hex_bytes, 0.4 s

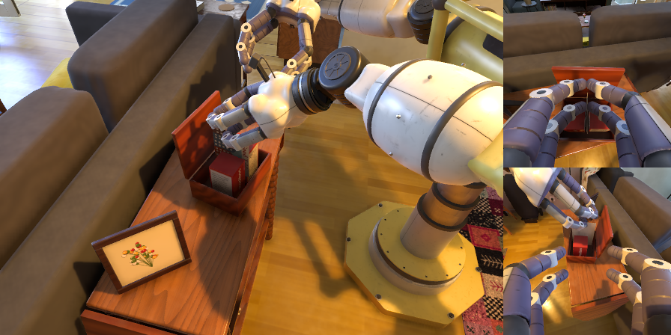R 43 509 844, -42 60 -68, -89 -12 44, 92, tips 29 -59 235, 29 59 234, -29 59 235, -29 -59 235. L -62 540 649, -70 61 36, 46 0 89, 0, tips 29 10 234, 29 -13 235, -29 -11 234, -29 12 234. Camera 759, 0 73 68, 100 0 0

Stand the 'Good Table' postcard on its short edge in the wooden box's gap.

8008008008008008008AF8008008008008008008008008008008008006F37FC8C1800800800FFF800800800800800800800800800800800800
